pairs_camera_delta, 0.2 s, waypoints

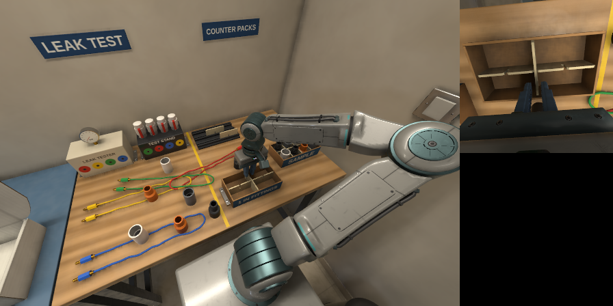R 75 77 681, 0 70 72, -91 30 -29, 16. Base. Head -26 46. Camera 608, 0 -70 -72

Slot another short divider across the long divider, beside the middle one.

position x=-6 y=-35 z=-18 rotation rx=+0.0 ry=-2.9 rz=-3.0 | base forward=+0 left=+0 turn_left=+0.0 | head pan=-0.1 tilt=+0.0
